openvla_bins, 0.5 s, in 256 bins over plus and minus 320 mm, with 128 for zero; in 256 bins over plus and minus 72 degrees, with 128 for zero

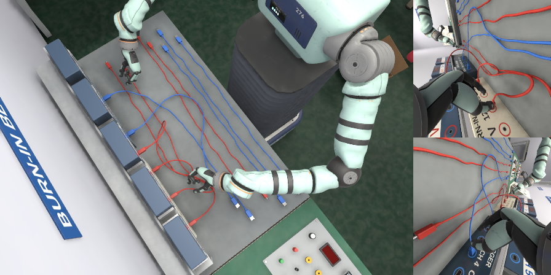R -295 -213 1108, -61 53 59, 63 78 -5, 13, tips 13 22 104, 13 58 106, 5 37 62. L -46 161 1014, -59 60 54, 56 78 -27, 12, tips 13 -22 104, 13 -56 105, 6 -37 62. Base. Camera 1094, 1 -26 -97

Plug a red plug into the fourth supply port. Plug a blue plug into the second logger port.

152 101 132 141 140 168 43 128 128 128 128 128 128 128 128 128 156 125 126 133 129 88 35 128 129 128 128 127 128 128 128 128 128 128 128
